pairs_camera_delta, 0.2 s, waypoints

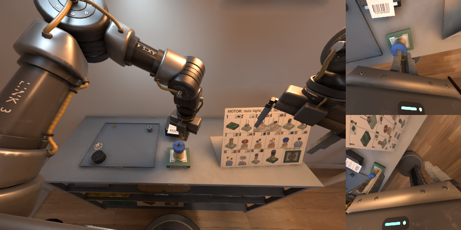R 299 53 313, 0 74 67, 70 48 -53, 110. L 47 95 501, -1 74 67, 88 32 -34, 13. Base. Camera 590, 0 -74 -67

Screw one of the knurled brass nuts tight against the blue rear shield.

R: position x=-1 y=+0 z=+1 | L: position x=+4 y=+14 z=+9 rotation rx=+0.0 ry=+2.2 rz=+1.3 grip=-13
